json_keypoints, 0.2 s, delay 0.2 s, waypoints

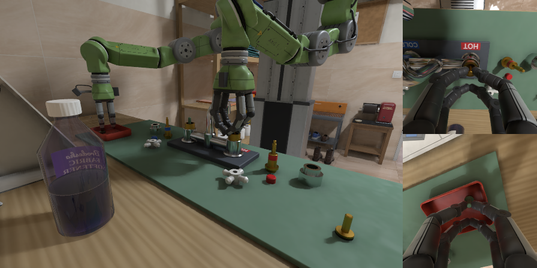R 602 -392 45, 0 0 -100, -35 -94 0, 3, tips 18 -10 146, 18 9 146, -18 4 146, -18 -6 146. L 507 83 97, 0 0 -100, 1 100 0, 3, tips 19 10 146, 18 -9 147, -18 -6 145, -18 5 145. Base. Camera 911 328 228, -73 -62 -30, -65 76 0
{"right": {"points": [601.3, -392.5, 165.3, 605.7, -381.4, 45.3, 597.8, -402.9, 45.3], "thumb": [18.4, -10.0, 146.0], "index": [18.4, 8.9, 146.2], "middle": [-18.4, 4.4, 145.6], "ring": [-18.4, -6.0, 145.6]}, "left": {"points": [507.6, 83.5, 216.6, 507.4, 94.7, 96.6, 507.2, 71.9, 96.6], "thumb": [18.6, 9.7, 146.3], "index": [18.4, -9.0, 146.6], "middle": [-18.4, -5.8, 145.5], "ring": [-18.4, 4.6, 145.5]}, "base": [0.0, 0.0, 0.000]}

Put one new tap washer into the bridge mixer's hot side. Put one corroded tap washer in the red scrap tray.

{"right": {"points": [601.5, -391.8, 165.7, 606.4, -379.3, 45.7, 597.4, -403.6, 45.6], "thumb": [18.4, -12.0, 145.3], "index": [18.4, 10.2, 146.5], "middle": [-18.4, 5.5, 145.8], "ring": [-18.4, -8.6, 145.3]}, "left": {"points": [507.8, 83.0, 216.5, 508.3, 96.1, 96.5, 507.9, 69.7, 96.5], "thumb": [18.3, 11.0, 146.4], "index": [18.4, -11.6, 146.9], "middle": [-18.4, -6.9, 145.6], "ring": [-18.4, 5.7, 145.6]}, "base": [0.0, -0.1, 0.000]}
